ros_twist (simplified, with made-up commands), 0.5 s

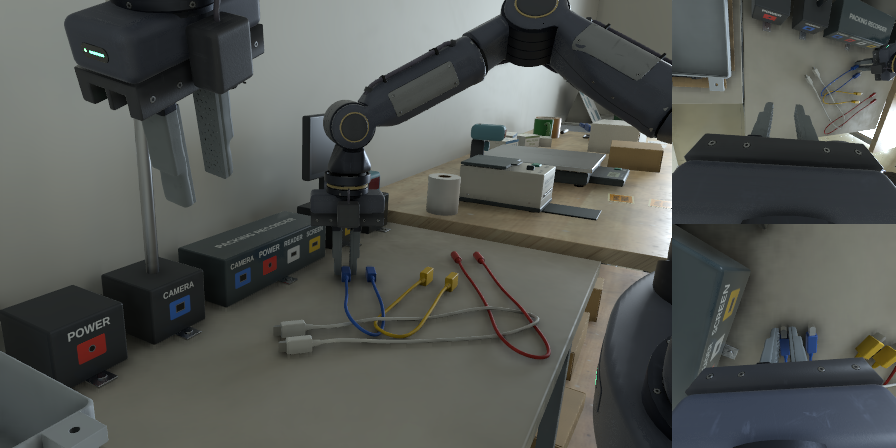R 559 -77 15, -1 0 -100, -83 -56 1, 13. L 439 346 247, 21 -34 -92, -1 -94 34, 30. Base. Camera 163 616 322, 49 -82 -29, -85 -52 2

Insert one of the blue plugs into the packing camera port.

right_twist: {linear: {x: -0.003, y: 0.087, z: 0.136}, angular: {x: 0.30, y: -0.04, z: 0.38}}
right_gripper: {position: 0.000}
left_twist: {linear: {x: 0.014, y: -0.022, z: -0.062}, angular: {x: -0.28, y: -0.08, z: 0.06}}
left_gripper: {position: 0.030}
cmd_vel: {linear: {x: 0.000, y: 0.000}, angular: {z: 0.000}}
